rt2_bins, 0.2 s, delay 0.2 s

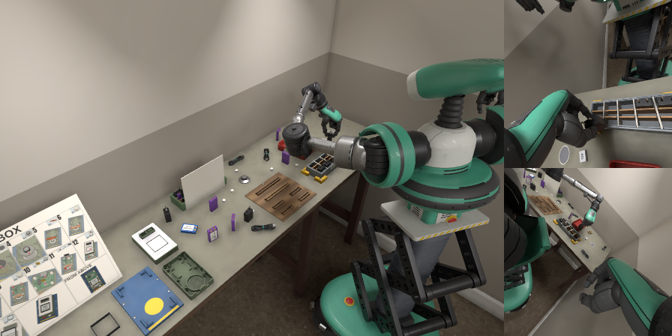R 211 -331 322, 1 0 -100, 71 71 0, 3, tips 15 34 124, 16 60 125, 6 43 74, -10 40 66, -22 39 60. L 507 124 118, 0 -1 -100, 49 87 -1, 7, tips 16 -31 124, 17 -61 126, 7 -45 63, -10 -43 56, -22 -42 51. Base. Camera -658 815 964, 76 -21 -62, -27 -96 0

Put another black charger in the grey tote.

0 128 128 128 128 128 128 247 128 128 128 128 128 128 128 128 128 128 128 128 128 128 128 105 132 124 128 127 94 255 128 128 128 128 128 128 128 128 128 128 128 128 128 128 128 128 128 128
